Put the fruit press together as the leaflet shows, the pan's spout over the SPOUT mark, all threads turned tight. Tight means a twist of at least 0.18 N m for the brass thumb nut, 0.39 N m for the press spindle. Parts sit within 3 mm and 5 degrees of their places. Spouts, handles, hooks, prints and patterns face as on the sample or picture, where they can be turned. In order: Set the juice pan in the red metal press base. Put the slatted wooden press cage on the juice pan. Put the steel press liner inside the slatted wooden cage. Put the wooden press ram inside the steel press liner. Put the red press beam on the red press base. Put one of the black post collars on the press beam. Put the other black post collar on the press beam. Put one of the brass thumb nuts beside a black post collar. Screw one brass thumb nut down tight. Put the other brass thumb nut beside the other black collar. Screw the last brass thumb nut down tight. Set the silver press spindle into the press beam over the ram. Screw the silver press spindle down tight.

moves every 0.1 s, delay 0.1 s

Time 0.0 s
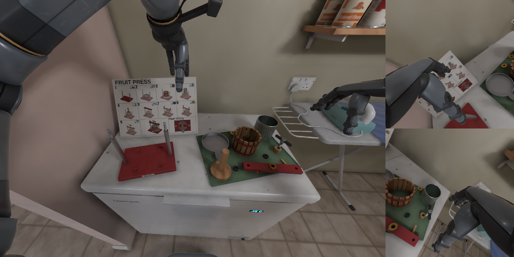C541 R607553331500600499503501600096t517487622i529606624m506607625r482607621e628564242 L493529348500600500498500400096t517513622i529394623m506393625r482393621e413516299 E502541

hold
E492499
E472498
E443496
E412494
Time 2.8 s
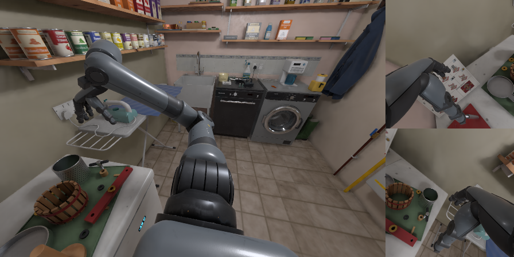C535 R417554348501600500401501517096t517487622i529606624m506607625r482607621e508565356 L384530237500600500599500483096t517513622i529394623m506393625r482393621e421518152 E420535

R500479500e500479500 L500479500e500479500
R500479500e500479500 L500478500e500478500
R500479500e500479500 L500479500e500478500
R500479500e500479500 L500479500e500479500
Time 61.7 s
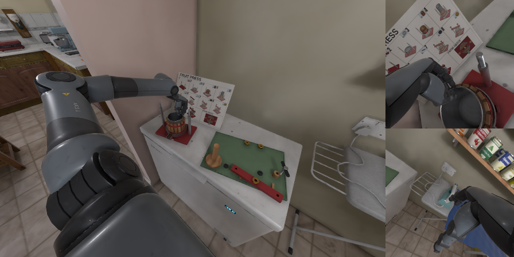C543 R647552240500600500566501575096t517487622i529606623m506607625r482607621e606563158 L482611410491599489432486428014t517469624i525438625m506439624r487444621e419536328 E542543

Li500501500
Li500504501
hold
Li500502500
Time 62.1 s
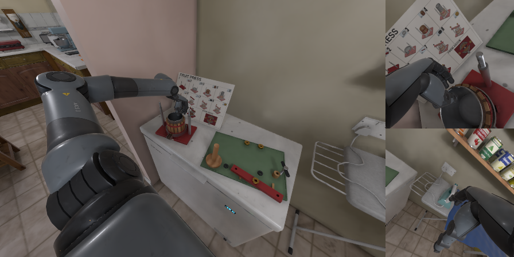C543 R647552240500600500566501575096t517487622i529606623m506607625r482607621e606563158 L482611410491599489432486428023t516472624i525433625m506434624r486435621e419536328 E542543

hold
hold
L500489500t500505500i501494500m500494500r499494500
L500477499t500508500i501491500m500491500r499491500
L501467498
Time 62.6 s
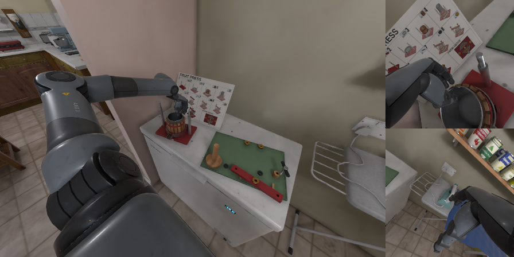C543 R647552240500600499566501575096t517487622i529606623m506607625r482607621e606563158 L483610409492599488432486428024t516473624i525433625m506433624r486434621e419535328 E542543

L503463495
L507462489i500499500m500499500
L512466482500501500500
L515475477500507500500
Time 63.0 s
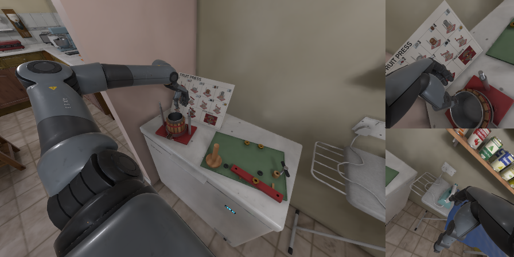C543 R647552240500600500566501575096t517487622i529606623m506607625r482607621e606563158 L484594407492599489432486428038t516480624i526426625m506426624r485426621e418528325 E542543

L517483475501514499500
L518489474501517498500
L518492472501517498500
L518495471501517498500
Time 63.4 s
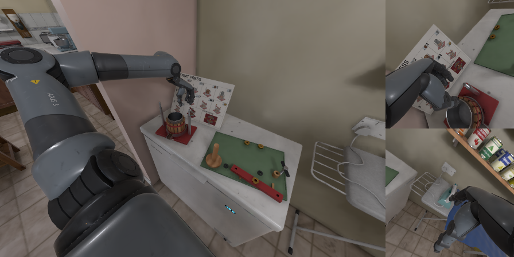C543 R647552240500600500566501575096t517487622i529606623m506607625r482607621e606563158 L492585397491599492420488441038t516480624i526426625m506426624r485426621e417522321 E542543

L519496471501518498500
L520497471501518498500
L520498471500517498500
L519500472500517498500
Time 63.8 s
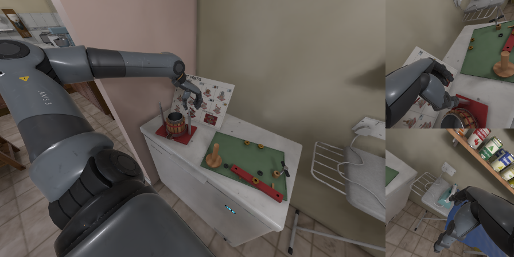C543 R647552240500600500566501575096t517487622i529606623m506607625r482607621e606563158 L500583384492600497407492464038t516480624i526426625m506426624r485426621e416519319 E542543

L518502472500517498500
L518504472500517498500
L519505472500517498500
L519506472500517498500
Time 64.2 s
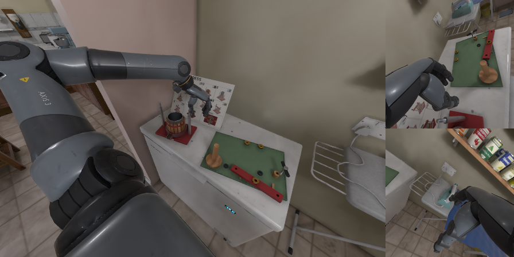C543 R647552240500600500566501575096t517487622i529606623m506607625r482607621e606563158 L509584371494600499401494490038t516480624i526426625m506426624r485426621e417520320 E542543

L519507472500517498500
L518509473500517498500
L518510473499517498500
L518510473499517498500
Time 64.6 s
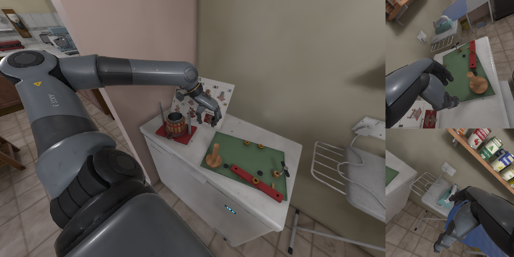C543 R647552240500600500566501575096t517487622i529606623m506607625r482607621e606563158 L517587359497600501401497516038t516480624i526426625m506426624r485426621e418525324 E542543

L517511475499516498500e508514513
L515514477499511498500e508512511
L513516480500506499500
L507518488
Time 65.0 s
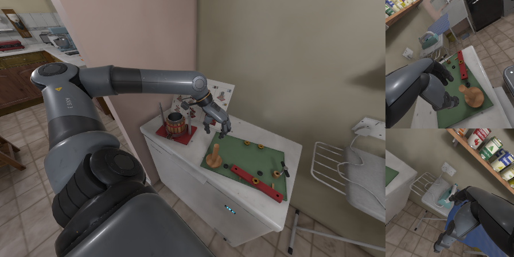C543 R647552240500600500566501575096t517487622i529606623m506607625r482607621e606563158 L525593348500600500408500538038t516480624i526426625m506426624r485426621e421533330 E542543

L503516496
L501509500
hold
hold
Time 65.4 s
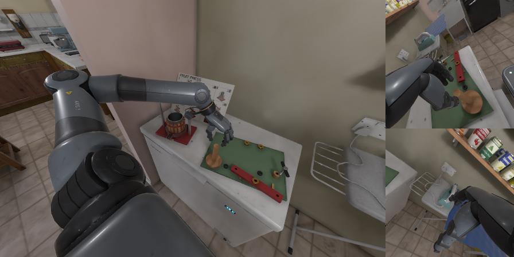C543 R647552240500600500566501575096t517487622i529606623m506607625r482607621e606563158 L528600345500600500408500540038t516480624i526426625m506426624r485426621e423536331 E542543

hold
L500510501
L500519502500501500500
L501521501
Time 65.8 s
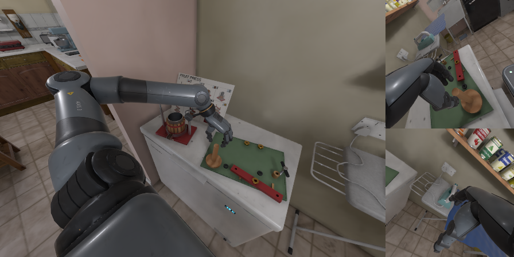C543 R647552240500600500566501575096t517487622i529606623m506607625r482607621e606563159 L527603345500600500408500540038t516480624i526426625m506426624r485426621e423537332 E542543

L501518501
L500515500
L499511500
L500506500
